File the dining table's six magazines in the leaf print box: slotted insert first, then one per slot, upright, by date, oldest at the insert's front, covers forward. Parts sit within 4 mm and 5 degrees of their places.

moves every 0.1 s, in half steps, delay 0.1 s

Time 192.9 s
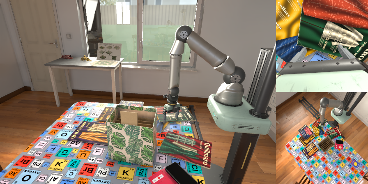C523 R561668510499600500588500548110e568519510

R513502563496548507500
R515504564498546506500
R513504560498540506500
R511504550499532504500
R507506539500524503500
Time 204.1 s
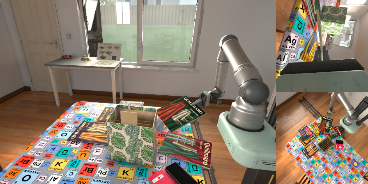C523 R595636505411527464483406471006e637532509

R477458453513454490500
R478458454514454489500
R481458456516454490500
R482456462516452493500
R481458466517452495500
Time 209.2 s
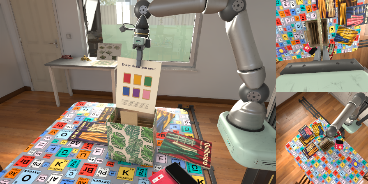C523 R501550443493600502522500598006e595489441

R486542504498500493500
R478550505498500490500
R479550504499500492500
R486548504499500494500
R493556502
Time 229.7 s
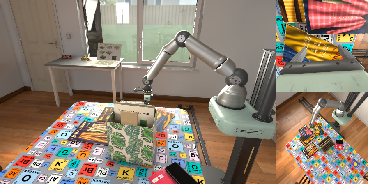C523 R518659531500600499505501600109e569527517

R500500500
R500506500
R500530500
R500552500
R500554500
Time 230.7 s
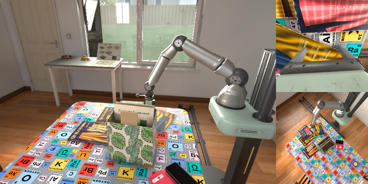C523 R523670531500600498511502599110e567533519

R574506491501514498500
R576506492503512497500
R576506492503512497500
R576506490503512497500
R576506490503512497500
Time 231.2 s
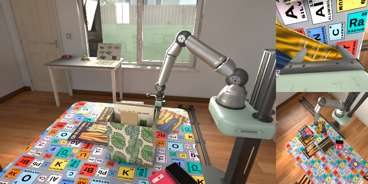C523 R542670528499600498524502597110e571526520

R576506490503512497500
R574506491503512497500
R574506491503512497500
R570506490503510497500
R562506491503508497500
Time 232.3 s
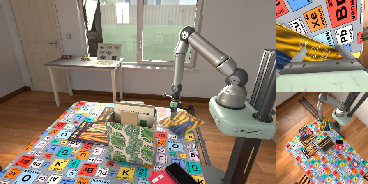C523 R569670524499600498540502592110e577521522

R505452504503498500500
R510444516503486503500
R517454532505472507500
R525470546507462511500
R528480554509456515500
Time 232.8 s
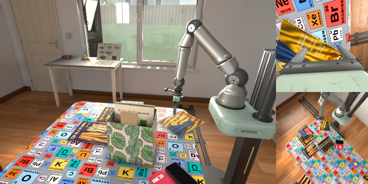C523 R572659529496600501526500597109e586511520

R530484555509454518500
R530486555509454518497
R533490555510454516500
R534492551512456517463
R538492542510456519500
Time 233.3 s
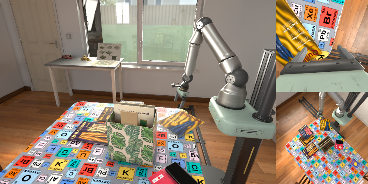C523 R581655545478598505482491598092e604508533

R542490534510456519470e589504539
R544492528510456519500e589506534
R546494520510456519500e588510531
R551494511511454522500e582510523
R553494502511456522500e571510517
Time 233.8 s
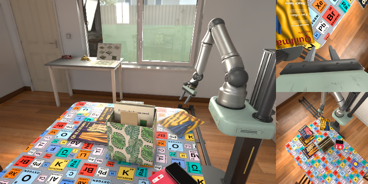C523 R593652553460591501445475580046e629509543

R552496491512458520500e561512514
R550496484512456523500e557514513
R546498475512458523500
R544500469514460524500
R538502464515460525500
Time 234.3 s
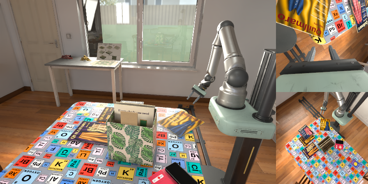C523 R607651548442581491426453547046e646513547

R532504461516462528500
R527508460517464530500
R523512456519464531500
R515516453517466532500e563558521
R508522452517468532500e563568521
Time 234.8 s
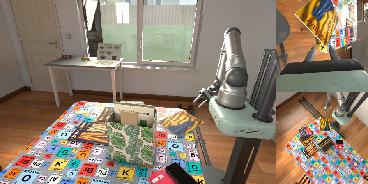C523 R615654537427565479432427510046e662523551

R503528456517472530500
R500528459516474528500
R499524466512480523500
R499518476507486516500
R500510487504492508500
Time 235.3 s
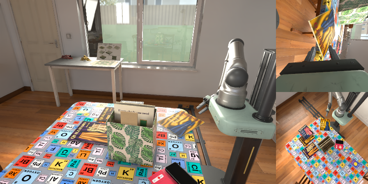C523 R616660526418548469454412484046e676542556

hold
R500500500
hold
R499502502499500502500
R497508497496500512500
R495516496492500522500
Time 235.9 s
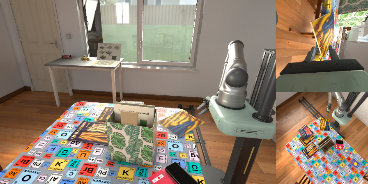C523 R616661525418546467457411483046e677546557

R494522498486500533500
R491524498483500540497
R490524497484502541500
R488522496487502535500
R475518490491500524500
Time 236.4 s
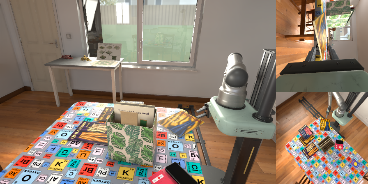C523 R614667524408514464487401495043e683571560

R459512484494500513495e500554497
R452508479e494532501
R456504482
R472502490500500500500
R493500496500500500462
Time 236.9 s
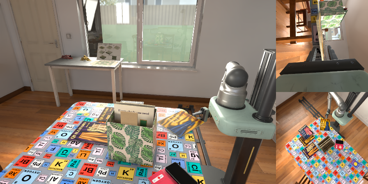C523 R603670520407500464500400500038e681585560

hold
hold
hold
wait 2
R502488501
R502474501
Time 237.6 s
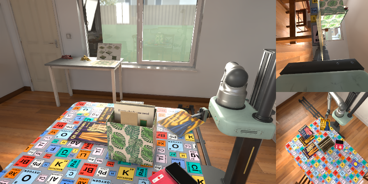C523 R602670519407500464500400500006e681585560

R503460503
R500450503
R479448514497502497500
R451446525495504491500
R429440533493506486500
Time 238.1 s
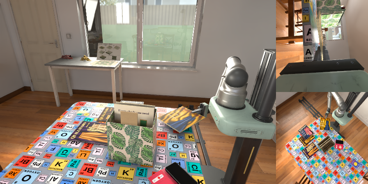C523 R601660521407503464497400500006e681573561

R421432536493506484500e459412506
R417430538495508481500e458406497
R413432537496510479500
R411432536498510477500
R408434533499512476500
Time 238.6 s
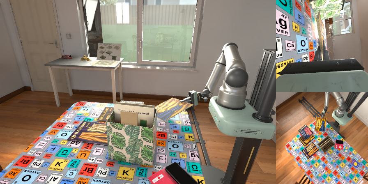C523 R579642531406521472477403505006e668547561

R408434528500514474500
R410434522502516473500
R409432513501518470500
R408430508500522469500
R412430500499526466500
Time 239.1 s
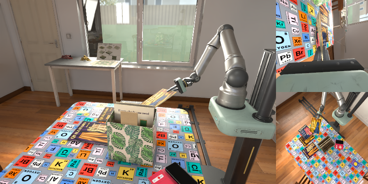C523 R554624538414548486450414509006e646515548

R418428493499532466500
R424424482497536469500
R432422473496538471500
R443424466493540474500
R450426460491542480500
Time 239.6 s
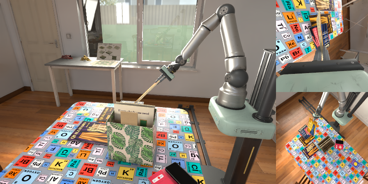C523 R532604535435576510430436531006e625490513

R458424453488542480500
R463422444485542480500
R468424438484544482500
R473426434482544480500
R479426431480542481500
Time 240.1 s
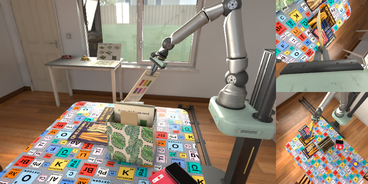C523 R521583520463590522438458566006e619484491

R480426430480542481500
R480428427480542481500
R477428424478542479500
R475426423477542481500
R471426419477542481500
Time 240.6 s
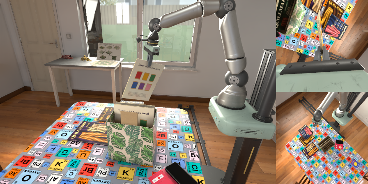C523 R516563499492599512466486593006e610486491

R467428417477540481500
R464428414477540484500
R463430416477538487500
R463436418478534489500
R468448432481528492500
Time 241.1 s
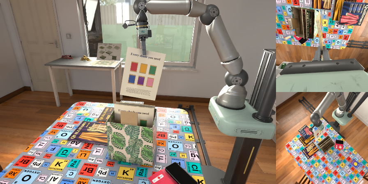C523 R508542475510599489503510599006e591495490

R476460447484522495500
R487476471490512497500
R496492492
R500500500
hold
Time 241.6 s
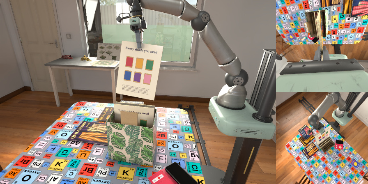C523 R502533463513596476521521595006e581501487

R498502499501500498500
R495524491504500498500
R492550481508500496500
R495558478511500496500
R496556479510500498500
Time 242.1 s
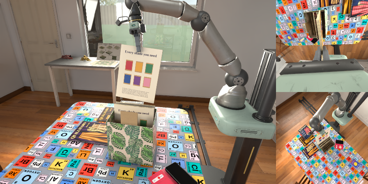C523 R501539461514597479521517596006e580502486

R501542486
R506530489503500500500
R508524491504500498500
R503524490503500497500
R494532492502500494500
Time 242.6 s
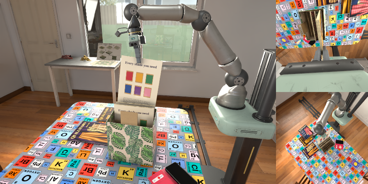C523 R502550456516598486521511597006e581501484

R484538495504500493500
R478542492504500493500
R477546494502500491500
R484546495502500491500
R488546493502500494500
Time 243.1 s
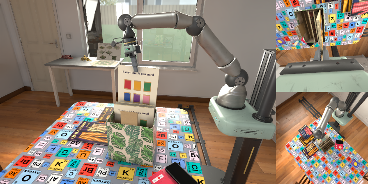C523 R498562454522597488522507597006e572508482

R494554492504500498500
R495568491504498498500
R496578489504498498500e482520500
R498584490504500498500e480522502
R499586494e480522502
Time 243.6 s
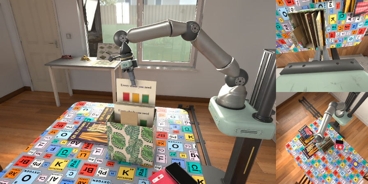C523 R495580452525596492521502598006e567514481

R501586496501500498500e480524502
R501580498
R500570500
R500550500
R500532500
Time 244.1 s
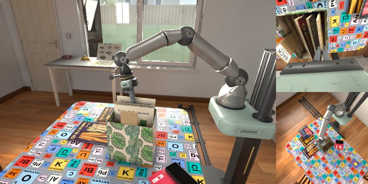C523 R495603451526596494521501598006e562520481

R500514500
R500504500503500500510
R500502500503500500507
hold
hold
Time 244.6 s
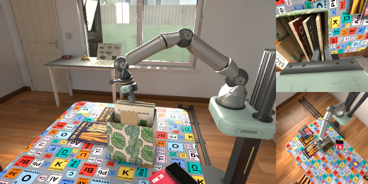C523 R495607451526596495522499598013e561522481

R501498498
hold
R500500500
hold
hold
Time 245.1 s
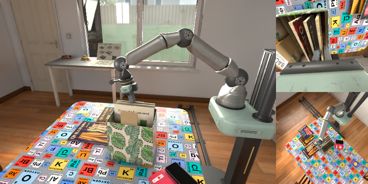C523 R495607451526596495521499598013e561522481

hold
hold
hold
hold
hold
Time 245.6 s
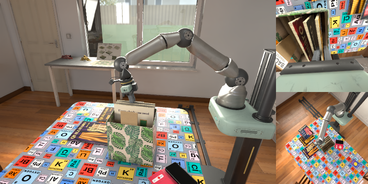C523 R495607451526596495521499598013e561522481

hold
hold
hold
hold
R497472500
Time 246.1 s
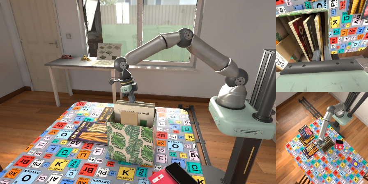C523 R495607451526596495521499598013e561522481

R493442505
R493424515499498502500
R496426533497496500500
R506450569496490502500
R516482601496484502500
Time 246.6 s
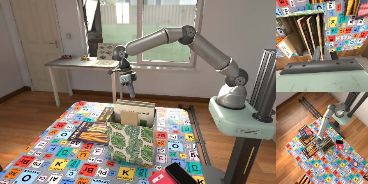C523 R494592455526596494520500598013e564518482

R522506616495482503500e529478565
R521526613496480505540e528486567
R516544606496480507540
R514560599496482507540
R512572593498482509540
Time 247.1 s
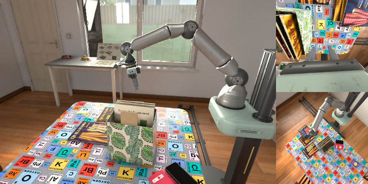C523 R499596484522597494502505600053e572513498

R509582587500482510540
R508586582500484510517
R506590578500484510500
R506592575500484510500
R506594572500484510500
